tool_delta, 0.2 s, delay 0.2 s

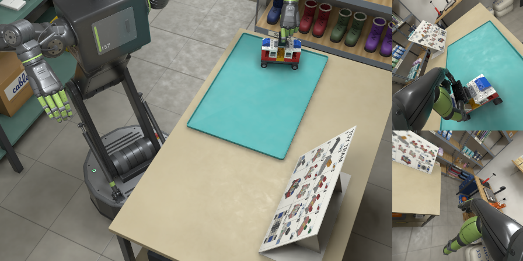R -425 1060 954, 0 100 0, 58 0 -82, 96, tips 15 -12 123, 21 106 124, 4 106 125, -13 107 122, -28 104 102. L 323 1360 1566, -1 100 0, 12 0 99, 30, tips 15 -16 108, 16 -77 108, 6 -45 63, -10 -42 56, -22 -42 51. Base. Camera 2323, -2 78 62, 100 3 0

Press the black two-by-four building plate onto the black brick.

R500500500t500500500 L502500504498502502485t500490498i501509497m500500500r500500500l501501500 B500500500
